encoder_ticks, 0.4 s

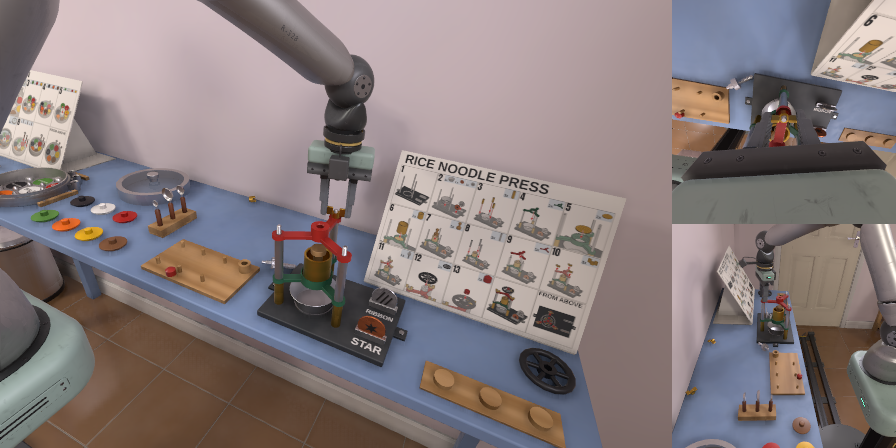R joints 40 28 6 93 -3 59 -50, 478 -315 191, 0 0 -100, 29 -96 0, 35. Torso joints 517. Base. Camera -41 -518 490, 80 31 -51, 41 -91 9
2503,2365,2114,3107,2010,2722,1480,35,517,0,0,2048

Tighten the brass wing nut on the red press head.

2476,2363,2078,3109,2030,2721,1631,0,517,0,0,2048
